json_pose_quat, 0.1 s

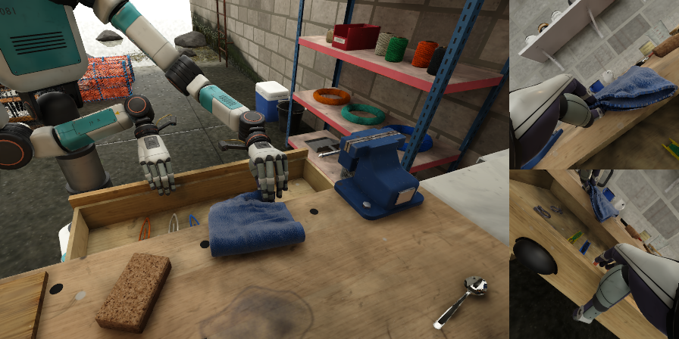R 378 58 86, 18 -10 -98, 86 -46 21, 93, tips 15 -10 122, 21 103 119, 4 105 123, -13 106 120, -28 102 98. L 698 77 176, 52 -48 -71, -52 48 -71, 3, tips 21 -43 123, 22 -62 123, 10 -59 125, -13 -49 119, -28 -51 106. Camera 915 -318 566, -44 69 -58, 84 55 2
{"right": {"position": [0.378, 0.058, 0.086], "rotation": [0.090, 0.853, 0.512, 0.051], "gripper": 0.093, "thumb": [0.015, -0.010, 0.122], "index": [0.021, 0.103, 0.119], "middle": [0.004, 0.105, 0.123], "ring": [-0.013, 0.106, 0.120], "little": [-0.028, 0.102, 0.098]}, "left": {"position": [0.698, 0.077, 0.176], "rotation": [0.152, -0.371, 0.846, -0.351], "gripper": 0.003, "thumb": [0.021, -0.043, 0.123], "index": [0.022, -0.062, 0.123], "middle": [0.010, -0.059, 0.125], "ring": [-0.013, -0.049, 0.119], "little": [-0.028, -0.051, 0.106]}}

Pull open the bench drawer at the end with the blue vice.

{"right": {"position": [0.378, 0.058, 0.087], "thumb": [0.015, -0.009, 0.122], "little": [-0.029, 0.102, 0.099]}, "left": {"gripper": 0.000, "thumb": [0.022, -0.083, 0.096], "index": [0.019, -0.035, 0.113], "middle": [0.005, -0.041, 0.116], "little": [-0.028, -0.052, 0.106]}}
